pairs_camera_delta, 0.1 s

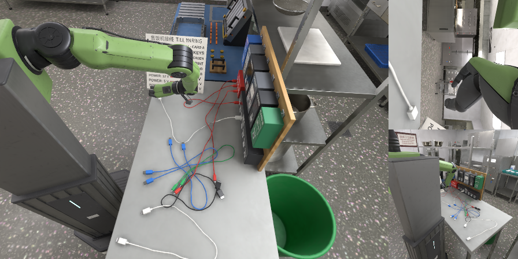R -209 -197 1043, -57 -19 80, -81 29 -51, 18, tips 15 24 124, 15 70 125, 6 44 74, -10 41 66. Base. Camera 1628, 2 -61 -79

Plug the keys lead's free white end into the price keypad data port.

position x=-1 y=+15 z=+19 rotation rx=-0.1 ry=-0.9 rz=-0.1 grip=-1 thumb thumb_x=+0 thumb_y=+0 thumb_z=+0 index index_x=+0 index_y=+0 index_z=+0 middle middle_x=+0 middle_y=-1 middle_z=-1 ring ring_x=+0 ring_y=+0 ring_z=-1 | base forward=+0 left=+0 turn_left=+0.0
